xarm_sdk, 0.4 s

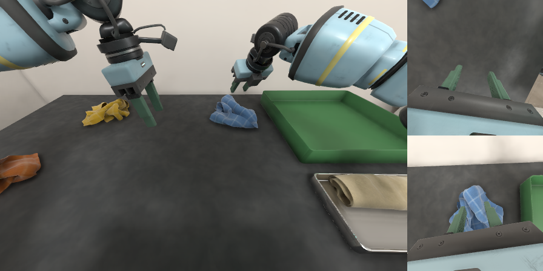R 761 -136 116, 56 15 -82, 25 -97 0, 41. L 541 120 143, 0 -18 -98, -100 0 0, 59. Base. Head 0 41. Camera 256 0 322, 75 0 -66, 0 -100 0
right.set_servo_cartesian([761.3, -136.2, 116.0, -179.9, -35.1, 14.6])
right.set_gripper_position(321)
left.set_servo_cartesian([541.2, 120.3, 142.9, -179.9, -10.3, -89.8])
left.set_gripper_position(458)
base.move(0.0, 0.0, 0.0)
head.move(-0.1, 41.4)

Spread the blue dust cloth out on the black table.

right.set_servo_cartesian([746.5, -88.2, 80.4, -180.2, -34.2, 5.4])
right.set_gripper_position(344)
left.set_servo_cartesian([541.5, 120.5, 142.7, -180.0, -10.3, -89.8])
base.move(0.1, 0.0, 0.0)
